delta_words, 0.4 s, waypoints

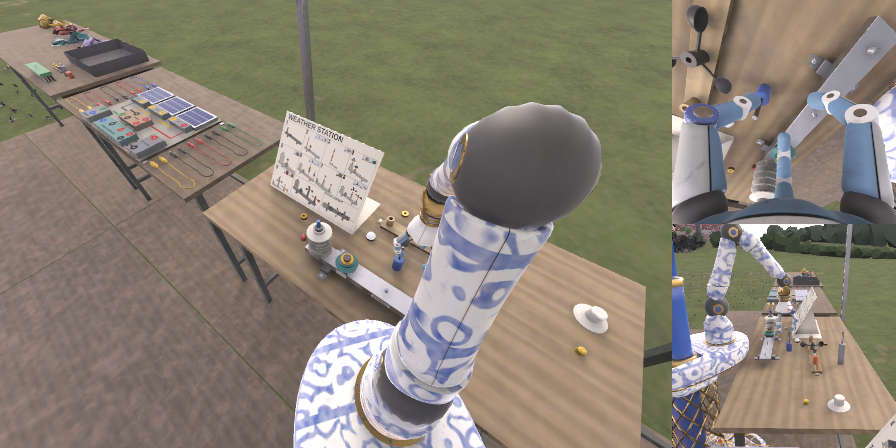R 219 606 396, 0 100 0, -61 0 -79, 61, tips 0 -38 146, 34 19 147, -33 19 147. Base. Head -14 50. Camera 755, 0 77 64, 100 0 0

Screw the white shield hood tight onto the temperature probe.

R right 145 down 5 away 62 tipnear 1 cw 12 tipright 2 open 1t500500500i500500500m500500500 E501500
